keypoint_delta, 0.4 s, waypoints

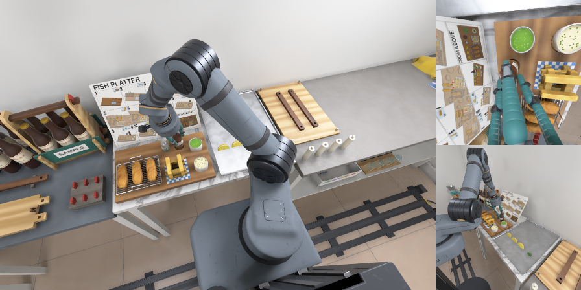R -185 705 504, 3 96 29, 84 13 -53, 45. Base. Camera 801, 0 84 55, 100 0 0

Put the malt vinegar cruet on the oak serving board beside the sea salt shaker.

R501503499507501495491499505 B500500500
